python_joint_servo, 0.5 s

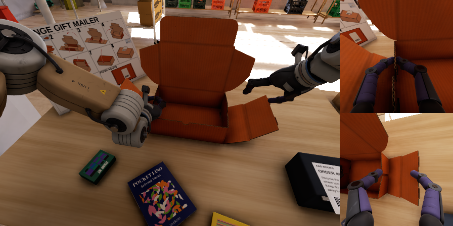R joints 128 33 -117 104 -53 -1 -101, 534 -193 143, 54 21 -81, -3 -96 -27, 65, tips 0 -41 146, 0 41 146. L joints 104 10 -127 105 -53 -71 -90, 572 134 62, 95 -5 -31, -5 -100 0, 0, tips 0 4 145, 0 -9 146. Torso joints 413. Base. Head 9 44. Camera 110 11 446, 71 11 -69, 15 -99 0
right.servo_j([2.228, 0.577, -2.039, 1.816, -0.920, -0.016, -1.766])
right.gripper.move(0.065)
right.move_thumb(0.000, -0.041, 0.146)
right.move_index(0.000, 0.041, 0.146)
left.servo_j([1.809, 0.169, -2.221, 1.839, -0.920, -1.233, -1.576])
left.gripper.move(0.000)
left.move_thumb(0.000, 0.004, 0.145)
left.move_index(0.000, -0.009, 0.146)
torso.move(0.413)
base.move(0.000, 0.000, 0.000)
head.move(0.151, 0.765)

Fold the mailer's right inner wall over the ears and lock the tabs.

right.servo_j([2.174, 0.687, -2.074, 1.569, -0.957, 0.212, -1.620])
right.move_thumb(0.000, -0.040, 0.146)
right.move_index(0.000, 0.042, 0.147)
left.servo_j([1.765, 0.136, -2.273, 1.811, -0.885, -1.339, -1.560])
left.move_thumb(0.000, -0.016, 0.132)
left.move_index(0.000, 0.022, 0.127)
